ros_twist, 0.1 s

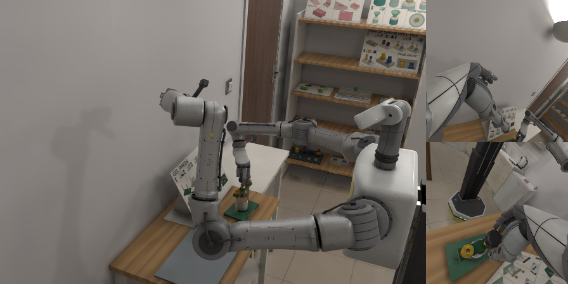R 639 -460 187, 1 1 -100, -54 84 0, 52, tips 13 16 134, 25 85 136, 7 85 135, -11 44 71. L 653 109 767, -4 -89 -45, -98 13 -15, 104, tips 9 10 133, 25 -112 135, 7 -113 135, -11 -113 131. Base. Camera 101 1242 1252, 34 -83 -44, -92 -39 3

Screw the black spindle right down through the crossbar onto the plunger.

right_twist: {linear: {x: 0.000, y: 0.000, z: 0.000}, angular: {x: 0.00, y: 0.00, z: 0.00}}
right_gripper: {position: 0.053}
right_thumb: {thumb_x: 0.000, thumb_y: 0.000, thumb_z: 0.000}
right_index: {index_x: 0.000, index_y: 0.000, index_z: 0.000}
right_middle: {middle_x: 0.000, middle_y: 0.000, middle_z: 0.000}
right_ring: {ring_x: 0.000, ring_y: 0.000, ring_z: 0.000}
left_twist: {linear: {x: -0.005, y: 0.001, z: 0.002}, angular: {x: 0.00, y: 0.00, z: 0.00}}
left_gripper: {position: 0.104}
left_thumb: {thumb_x: 0.000, thumb_y: 0.000, thumb_z: 0.000}
left_index: {index_x: 0.000, index_y: 0.000, index_z: 0.000}
left_middle: {middle_x: 0.000, middle_y: 0.000, middle_z: 0.000}
left_ring: {ring_x: 0.000, ring_y: 0.000, ring_z: 0.000}
cmd_vel: {linear: {x: 0.000, y: 0.000}, angular: {z: 0.00}}
